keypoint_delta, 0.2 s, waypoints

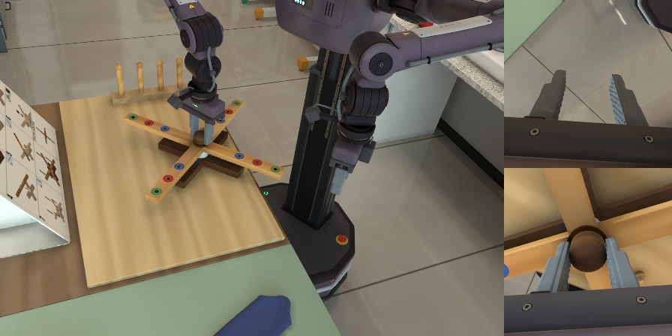R -64 764 977, 0 100 1, -80 0 60, 35. L 243 665 731, 0 100 0, 42 0 91, 44. Base. Camera 1674, 6 66 75, 100 -9 0

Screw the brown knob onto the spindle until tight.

R500500500512500491488499509 L500500500 B500500500
